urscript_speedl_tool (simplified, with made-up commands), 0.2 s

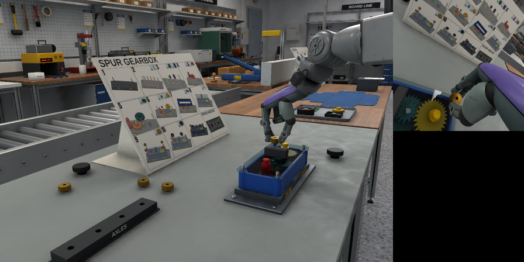R 184 214 747, 0 100 -2, -65 1 76, 16, tips 15 32 121, 24 62 123, 7 63 122, -8 29 69, -16 30 59. Base. Camera 1137, -1 25 97, 100 2 0

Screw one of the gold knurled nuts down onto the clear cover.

speedl(in_tool([0.003, 0.000, 0.000, 0.03, 0.03, 1.92]), a=5)
rq_move(253)
set_thumb([0.000, 0.000, 0.000])
set_index([0.000, 0.000, 0.000])
set_middle([0.000, 0.000, 0.000])
set_ring([0.001, -0.003, -0.011])
set_little([0.000, 0.000, 0.000])
set_base([0.000, 0.000, 0.00])
